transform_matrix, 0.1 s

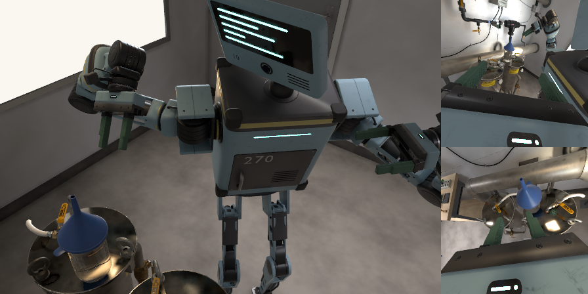R 250 -455 329, 66 -21 -72, -49 -85 -21, 47. L 375 120 357, -8 -99 -15, -100 8 0, 110. Camera 952 -318 854, -78 13 -61, 14 99 3
right matrix: 0.566 -0.491 0.662 0.250 -0.493 -0.845 -0.207 -0.455 0.661 -0.209 -0.720 0.329; gripper: 0.047
left matrix: -0.012 -0.997 -0.078 0.375 -0.147 0.079 -0.986 0.120 0.989 0.000 -0.148 0.357; gripper: 0.110

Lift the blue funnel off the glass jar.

right matrix: 0.584 -0.564 0.584 0.288 -0.518 -0.812 -0.267 -0.484 0.625 -0.147 -0.767 0.320
left matrix: -0.011 -0.997 -0.079 0.376 -0.148 0.080 -0.986 0.120 0.989 0.001 -0.148 0.357
